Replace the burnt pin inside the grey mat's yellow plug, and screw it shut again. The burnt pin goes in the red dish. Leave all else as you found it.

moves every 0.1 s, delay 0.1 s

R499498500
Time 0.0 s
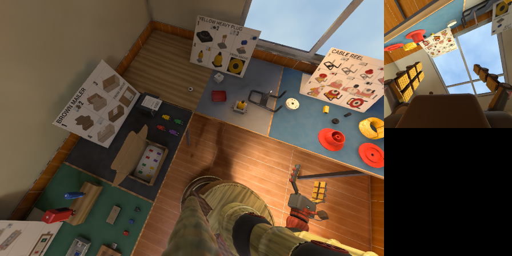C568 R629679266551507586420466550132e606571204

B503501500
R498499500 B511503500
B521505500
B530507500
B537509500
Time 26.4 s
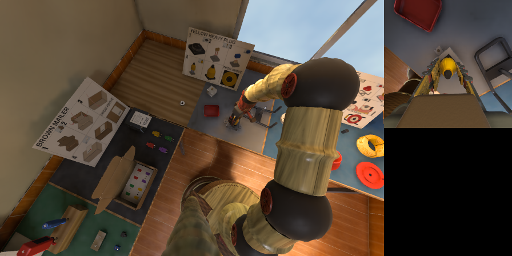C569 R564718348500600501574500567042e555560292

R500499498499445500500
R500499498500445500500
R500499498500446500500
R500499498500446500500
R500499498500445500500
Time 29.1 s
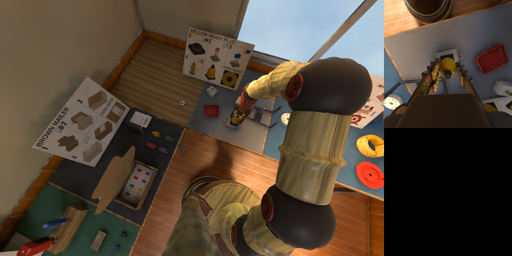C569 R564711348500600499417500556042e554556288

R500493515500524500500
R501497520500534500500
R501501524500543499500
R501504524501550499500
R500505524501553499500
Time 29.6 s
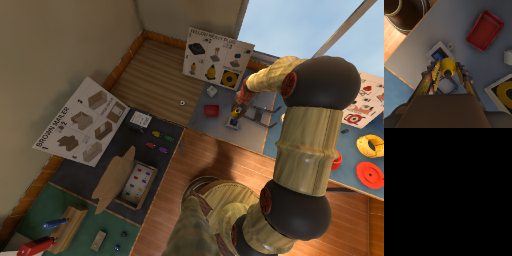C569 R565711359500600499466501594042e554560293

R500506522501554500500
R500507521501554500500
R501509520501554500500
R501511519501550500500
R500513517501544500500
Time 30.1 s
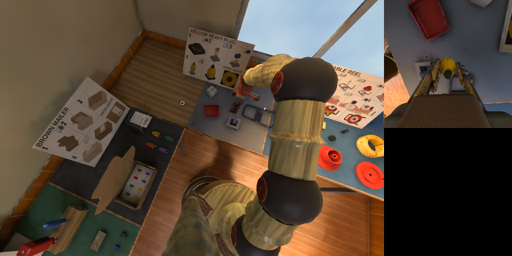C569 R565716370500600500556500583042e555568300

R500514513500537500500
R500514509500530500500
R500514505501521500500
R500514501501512500500
R500512499501505500500
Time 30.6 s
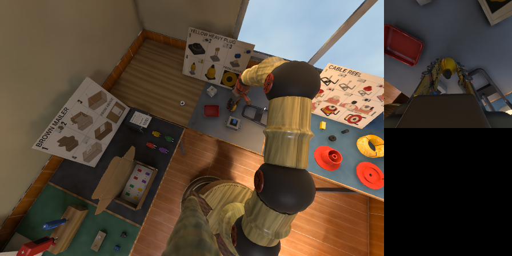C569 R565724375499600500588501548042e555576305

R500509498
R500504499
hold
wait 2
R500499498500501500518
hold
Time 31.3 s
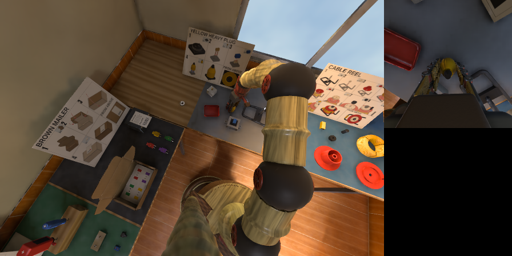C569 R565727375500600500588500547042e555578306

hold
hold
hold
hold
hold
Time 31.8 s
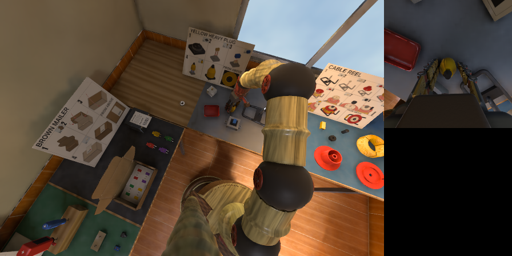C569 R565728375500600500589500546060e555578306

hold
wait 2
R500491499
R500483499
R500475499
R500471498500500500476
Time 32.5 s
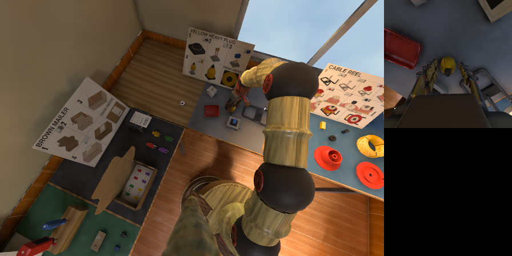C569 R565722375500600501589500546060e555574304

R500468495500504500500
R500467490499511500500
R500473474499525500500
R500481460499537500500
R500490453500541500500
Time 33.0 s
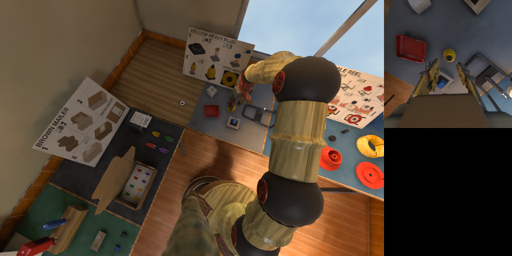C569 R565709366500600500599500516040e554562294

R500496458500539500500
R500502464499532500500
R500504470499524500500
R500504479499515500500
R499503486500508500500
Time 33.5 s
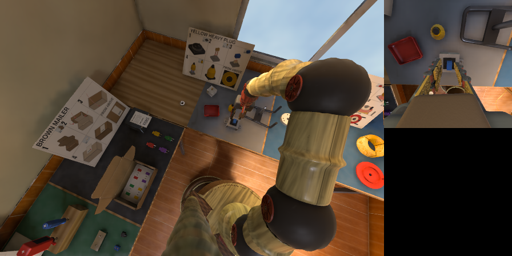C569 R565710350500600501594500465036e554556287

R499502492
R500500497500501500500
hold
R500498499
hold
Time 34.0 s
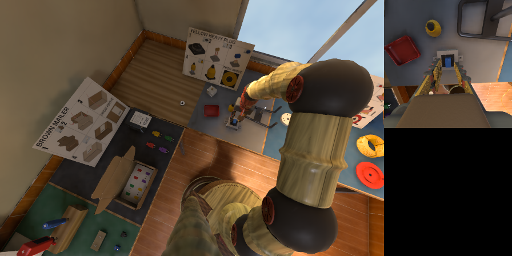C569 R564711348500600500593500462036e554556287

hold
hold
R500503499500500500492
R500508499
R500513498
R500513498500499500500
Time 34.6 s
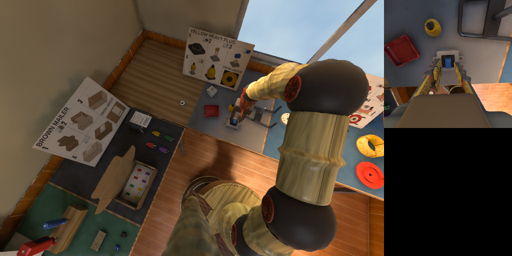C569 R564714348500600500593500462034e554558289

R500511498
R500507498
R500503498
Re501502511
hold
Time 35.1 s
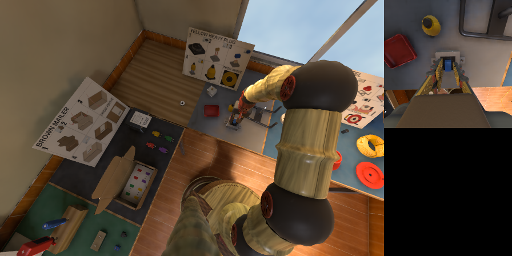C569 R564718348500600500593500463028e555560292

R500499499500500500472
hold
hold
hold
hold
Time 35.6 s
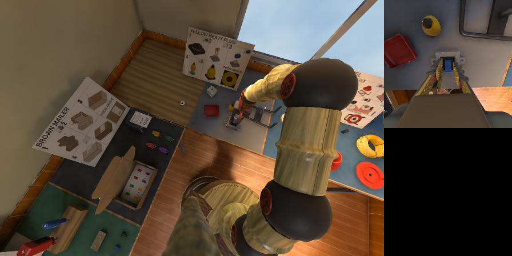C569 R564718348500600500593500463026e555560292

hold
hold
hold
hold
hold
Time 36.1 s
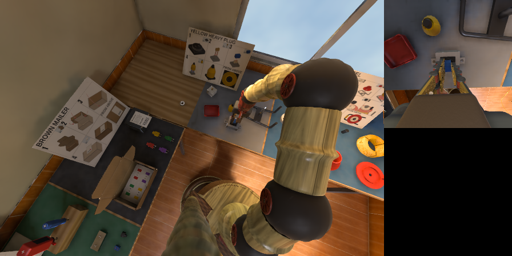C569 R564718348500600500593500463017e555560292

hold
hold
R500491498
R500485498
R500482499
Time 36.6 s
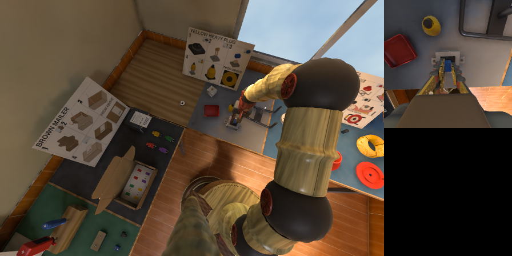C569 R564716348500600500593500463017e554558290

R500485498
R500490499
hold
hold
R505497495
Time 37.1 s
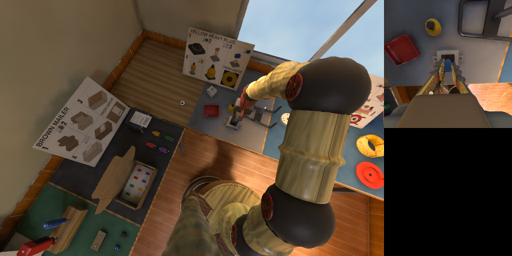C569 R564712348500600500593500463017e554556289

R510495490
R520498482
R528503475
R532512471
R530517473
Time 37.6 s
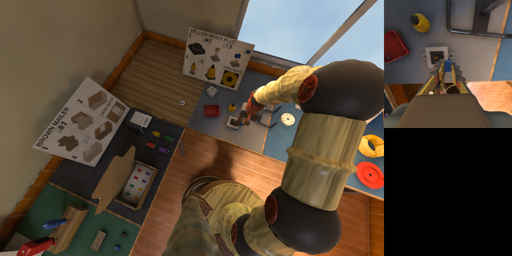C569 R575714339499600500593501463017e561555285

R523522478
R515523486
R508521492
R503516496
R500511498
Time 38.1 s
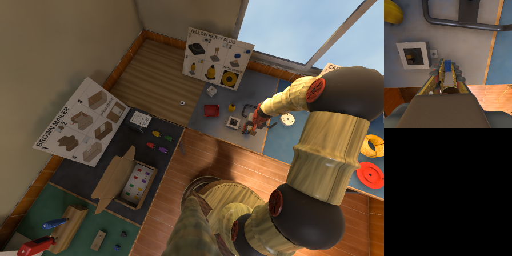C569 R582725332500600500593500463017e567562289

R499508498
R500504499
hold
hold
hold
R500498498500500500515
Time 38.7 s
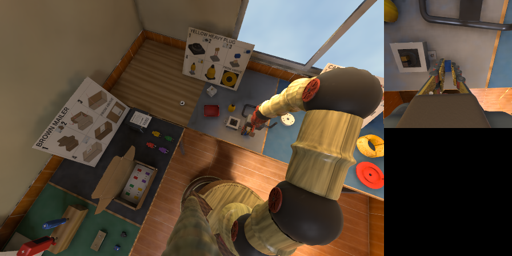C569 R582728332500600500593500463017e567564290

hold
hold
hold
hold
hold
hold
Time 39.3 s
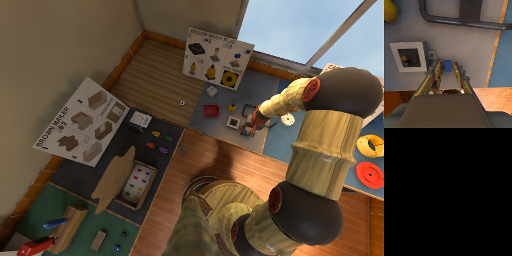C569 R582728332500600500593500463032e567564290

hold
R500492499
R500485499
R499476500
R497472501
R488469510
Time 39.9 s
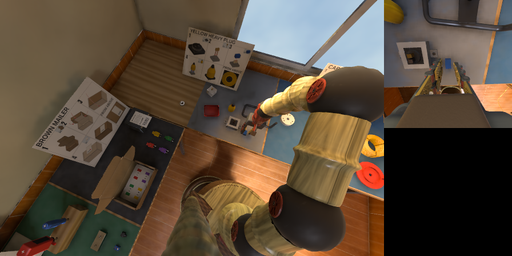C569 R581720333500600500593500463032e565558286

R478471519
R471479525
R470488525
R473495521
R479499517
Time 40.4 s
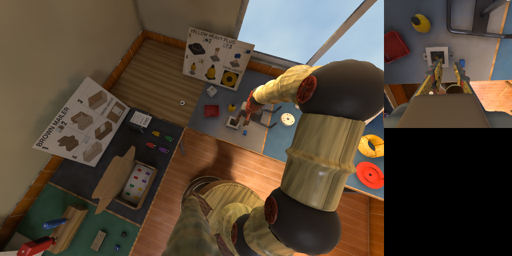C569 R569711344501600500593499463032e556555286

R486501511
R492502506
R496501502
hold
hold
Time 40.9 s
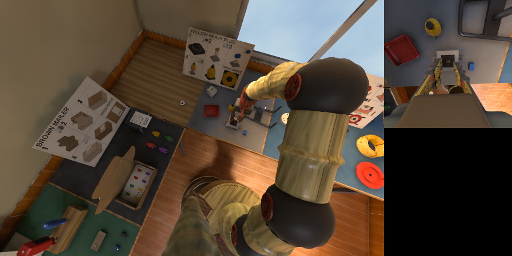C569 R564713348500600500593500463032e554557289

hold
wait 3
R498500493500500500489
R497503489
R497508490
R499511494
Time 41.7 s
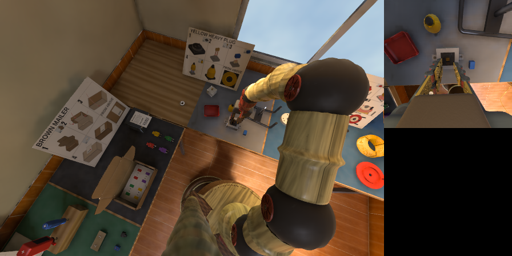C569 R563715345500600500593500463032e554557289

R500512497
R500509499
R500504499
hold
R500498498
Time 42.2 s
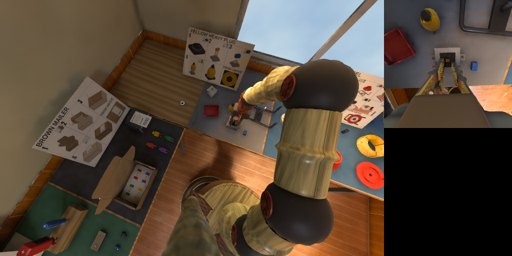C569 R563719345500600500593500463021e554560291

R500498499501500500479
R500499499
hold
hold
hold
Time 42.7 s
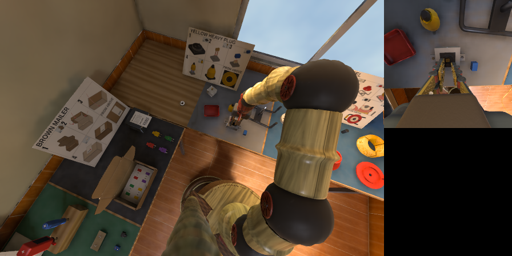C569 R563719345500600500593500463012e554560291

hold
hold
hold
hold
hold
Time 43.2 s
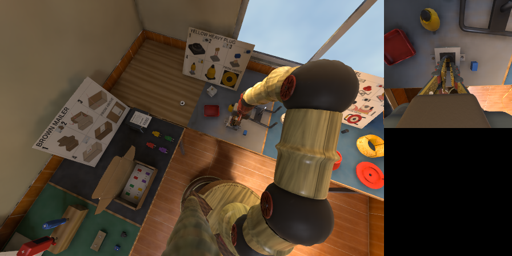C569 R563719345500600500593500463009e554560291

hold
hold
R500492499
R500486499
R500480499
R500478498
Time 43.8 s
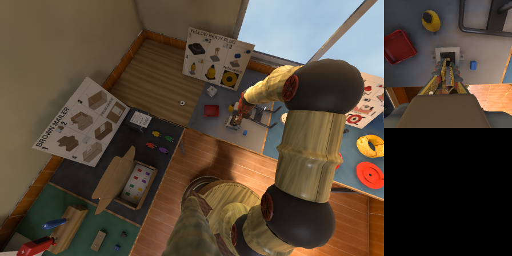C569 R563715345500600500593500463008e554557288

R499475500500501500500
R495475502500502499500
R483476510503506497500
R470478518505510495500
R459481526508514493500
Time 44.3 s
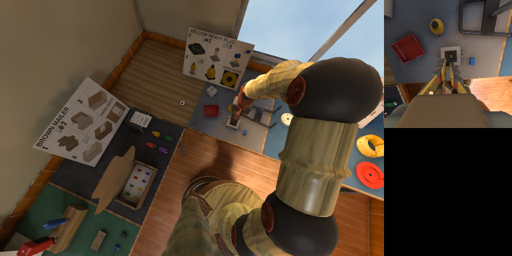C569 R557704349504600504590498456008e547551283

R453484530511516492500
R453489530512517492500e463503506
R455492528513517493500e465508507
R461497525511514495500e470511510
R467501520509511496500
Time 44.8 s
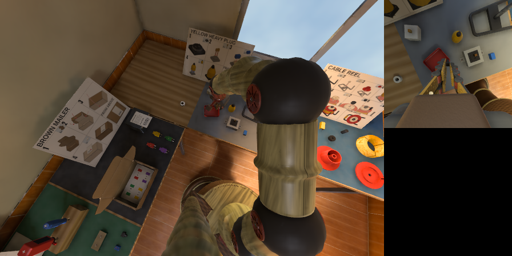C569 R535700364521596519574497432008e531552284

R476505515507508498500
R484511509504505499500
R492512503
R498508500
R500503498501500500500
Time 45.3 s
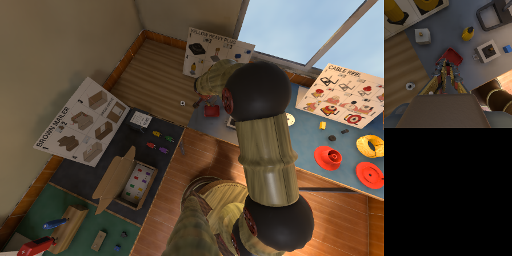C569 R527704369525594523568499427008e525558288

R501500498
hold
hold
hold
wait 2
R504502500501500499500
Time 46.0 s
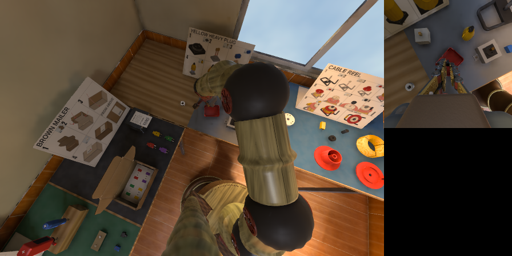C569 R527705369525594523568500427008e525558288

R508508502503500497500
R513518504506501494500
R514524506509501492500
R510525504508501492500
R505522502507500494500
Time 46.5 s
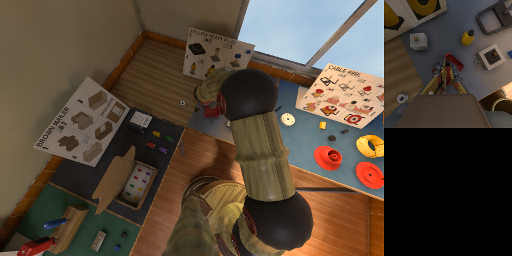C569 R533715372535589530567500426008e523567291

R502517500
R501514499
R500510499
R500509498
R498506496499500501500
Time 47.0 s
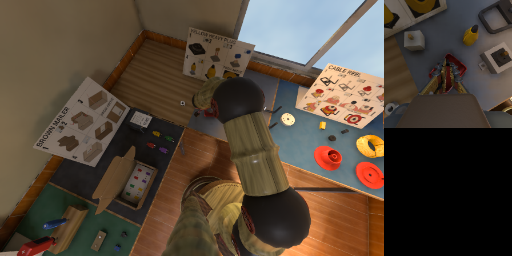C569 R533723372537587534567500426008e522574293

R496505495497500503500
R495507493495500505500
R495508493493500507500
R497508494492500509500
R498507495492500510500
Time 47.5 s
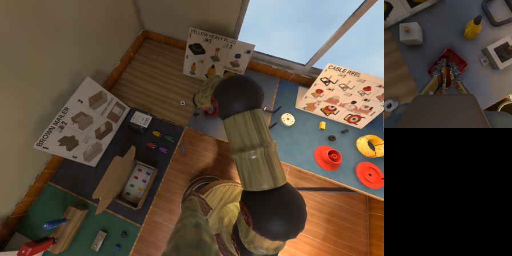C569 R531725371530592527567500426009e523573296

R499505496494500507500
hold
hold
hold
R500498499500500500500
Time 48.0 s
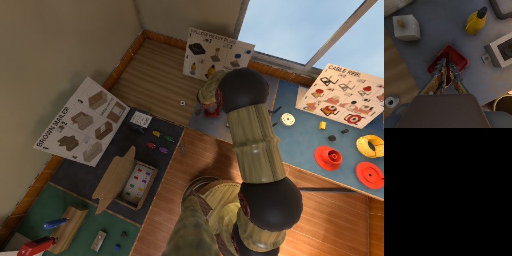C569 R531726370525594522567500426008e525573299

hold
hold
R500498498
hold
R500498498500500500513
hold
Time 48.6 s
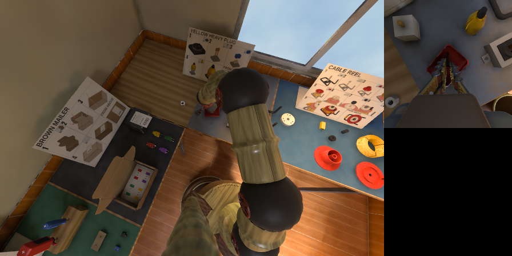C569 R531726370525594522567500426008e525573298

hold
hold
hold
hold
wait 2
R500493498
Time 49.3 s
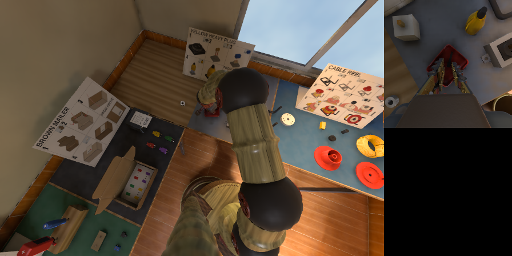C569 R531726370525594522567500426022e525572298

R501487498500500501500
R501479499
R501475500499499500522
R501473507496491499500
R501474516493482499500
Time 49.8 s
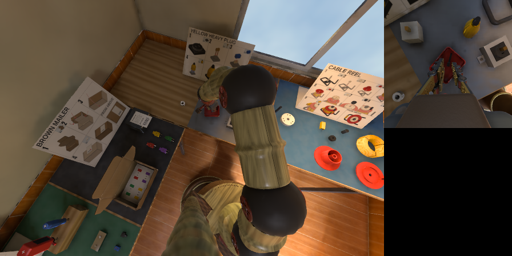C569 R531717371523595522570499429022e526566295

R502482523490474499500
R502489528489469499500
R502494529488465499500
R502495529489462500500
R502496528489461501500
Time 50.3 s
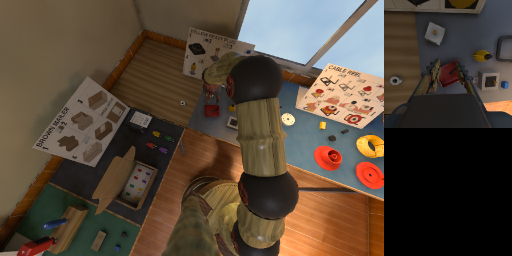C569 R532712385515598513597488478044e531568302

R503496529490458502500
R503497531490456503500
R502498531492458504500
R502499529494463504500
R502500526496470503500
